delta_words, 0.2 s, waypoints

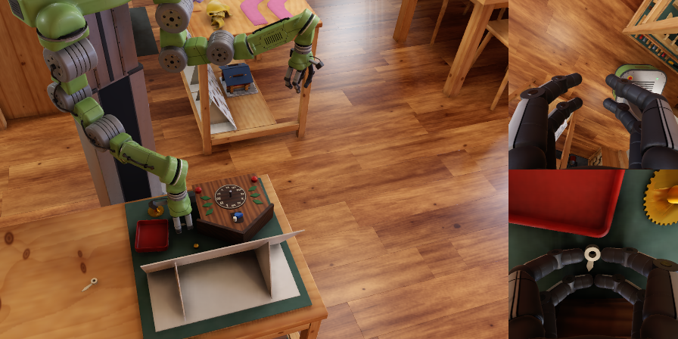R -197 1267 970, 3 100 1, -29 0 96, 18, tips 18 -17 130, 18 17 130, -18 8 130, -18 -8 130. L 195 1069 1472, 0 100 0, -68 0 -74, 29, tips 18 23 146, 18 -22 147, -18 -22 147, -18 22 147. Base. Camera 1277, 2 72 69, 100 -3 0

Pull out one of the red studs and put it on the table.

R up 19 tipaway 0 open 14t500494501i500507501m500514501r500486500 L near 1 tipaway 0 open 1t500499500i500500500m500500500r500500500 B500500500
